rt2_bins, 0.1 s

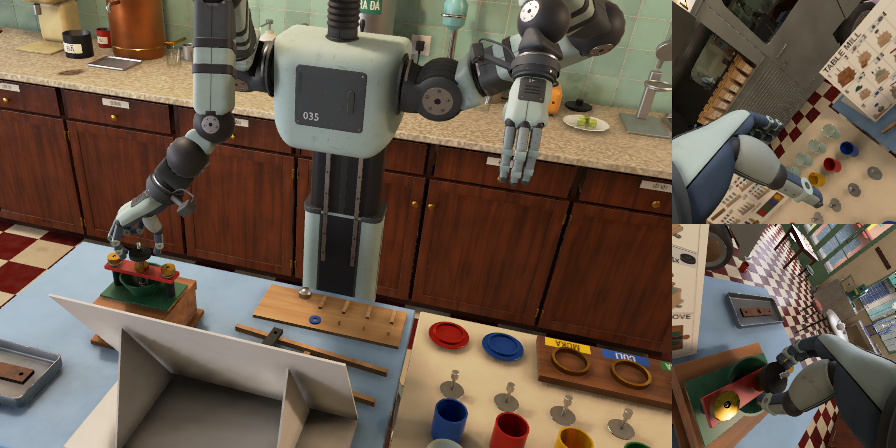R 465 -249 182, -1 0 -100, 41 -91 0, 44, tips 13 11 104, 20 68 106, 6 67 106, -8 34 55. L 438 345 445, 0 0 -100, -100 0 0, 81, tips 13 10 103, 18 -89 104, 3 -89 105, -11 -90 102. Base. Camera 1241 282 776, -84 -19 -51, -25 97 6

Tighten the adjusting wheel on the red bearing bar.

0 128 128 128 128 128 169 112 128 128 128 128 128 128 128 128 128 128 128 128 128 128 128 128 128 128 0 128 128 128 128 128 128 128 128 128 128 128 128 128 128 128
